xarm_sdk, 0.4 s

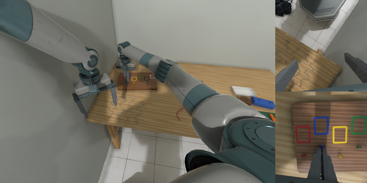R 789 -358 36, 0 0 -100, -65 -76 0, 3. L 515 -85 181, 0 0 -100, 0 100 0, 128. Camera 127 -45 639, 61 -37 -70, -52 -85 0
right.set_servo_cartesian([788.6, -357.6, 36.0, -180.0, 0.0, -40.9])
right.set_gripper_position(18)
left.set_servo_cartesian([515.4, -85.1, 181.2, 179.9, -0.1, -180.0])
left.set_gripper_position(850)

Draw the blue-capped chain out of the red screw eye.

right.set_servo_cartesian([788.5, -357.6, 36.4, -180.0, 0.0, -40.9])
right.set_gripper_position(144)
left.set_servo_cartesian([515.5, -85.1, 181.1, 179.9, 0.0, -180.0])
